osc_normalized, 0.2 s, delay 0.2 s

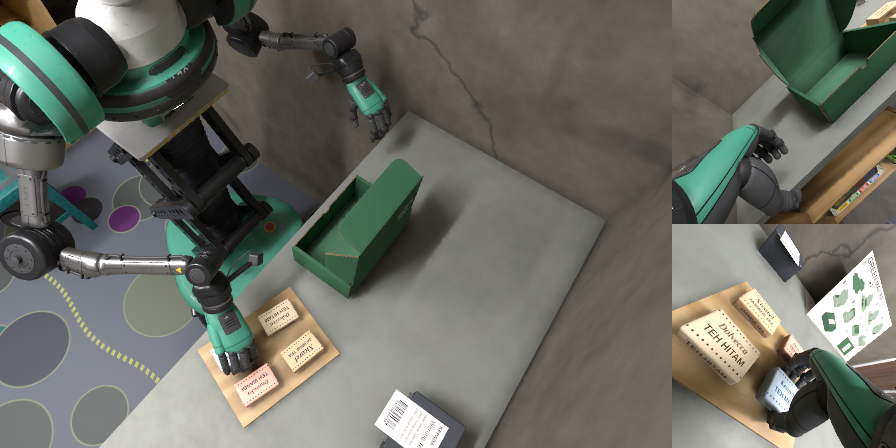R 471 -304 824, -7 -26 -96, 96 -27 1, 51, tips 15 16 125, 21 83 125, 4 79 125, -13 78 122, -27 82 109. L 370 297 890, 7 -1 -100, -98 19 -7, 52, tips 15 -13 124, 21 -80 125, 4 -80 125, -12 -81 121, -27 -82 109. Base. Camera 754 -345 1755, -28 38 -88, 80 61 1

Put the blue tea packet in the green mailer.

[0.000, 0.000, 0.000, 0.000, 0.000, 0.000, 0.32, 0.000, 0.000, 0.000, 0.000, 0.018, 0.000, 0.000, 0.000, 0.000, -0.001, -0.008, 0.000, 0.000, -0.011, 0.000, 0.000, 0.000, 0.000, 0.000, 0.000, 0.000, -0.08, 0.000, 0.000, 0.000, 0.000, 0.000, 0.000, 0.000, 0.000, 0.000, 0.000, 0.000, 0.000, 0.000, 0.000, 0.000, 0.000, 0.000, 0.000]
